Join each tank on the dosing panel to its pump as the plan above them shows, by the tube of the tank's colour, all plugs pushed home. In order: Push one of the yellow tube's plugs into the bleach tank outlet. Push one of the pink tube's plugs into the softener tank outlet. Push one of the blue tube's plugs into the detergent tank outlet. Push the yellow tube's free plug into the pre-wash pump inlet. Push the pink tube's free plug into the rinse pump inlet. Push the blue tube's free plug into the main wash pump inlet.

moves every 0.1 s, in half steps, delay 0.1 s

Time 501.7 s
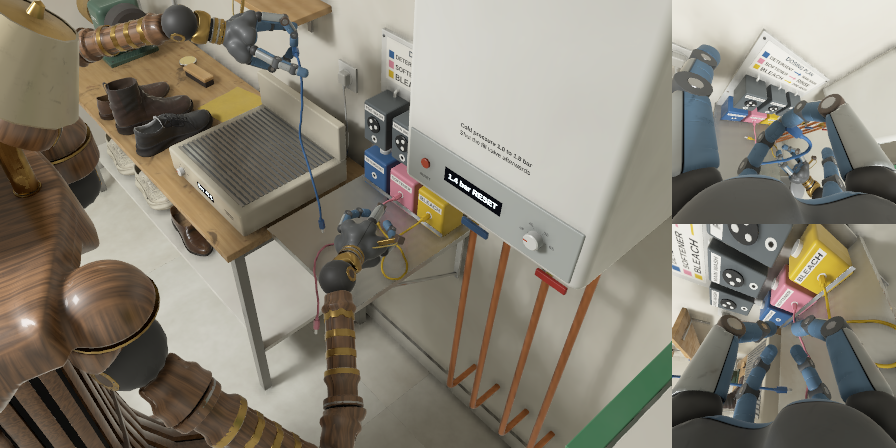C544 R515777535535526590462592488036t500472679i528500679m500528679r472500679e485784370 L469688597593534514534406505000t500509661i615500677m501490661r385500677e305697600

hold
hold
hold
hold
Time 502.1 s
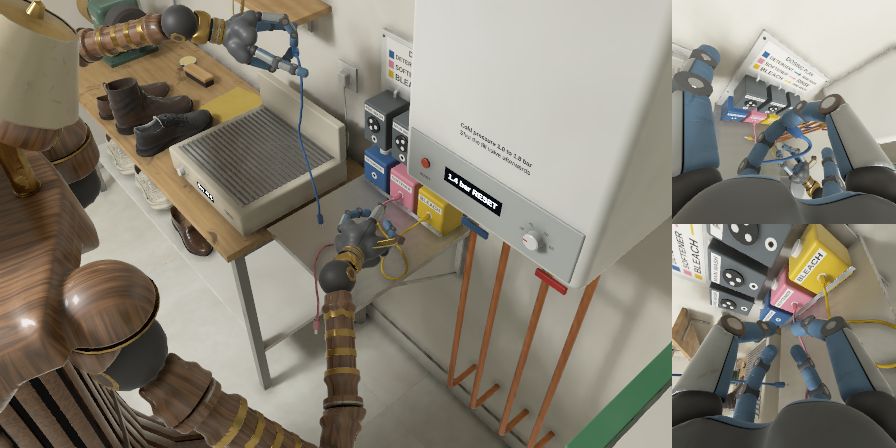C544 R515777535535526590462592488036t500472679i528500679m500528679r472500679e485784370 L469688597593534514534406505000t500509661i615500677m501490661r385500677e305697600

hold
Lt500481482m499532465
hold
hold
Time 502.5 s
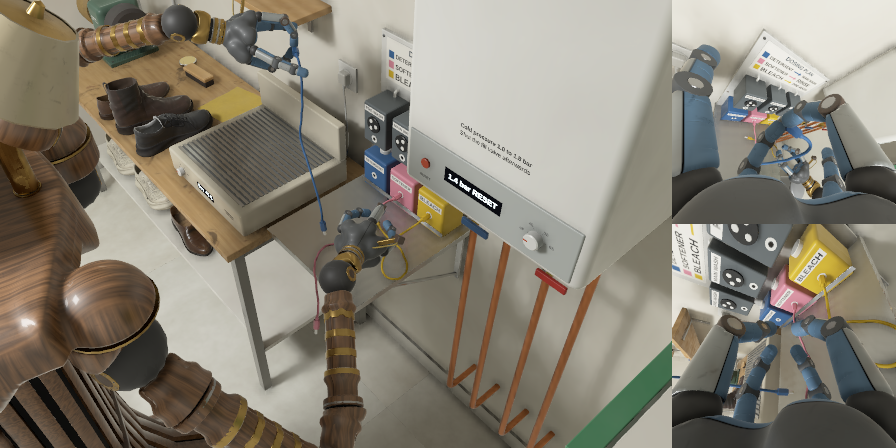C544 R515777535535526590462592488036t500472679i528500679m500528679r472500679e485784370 L469688597593534514534406505000t500509661i615500677m501490661r385500677e305697600

hold
hold
hold
hold
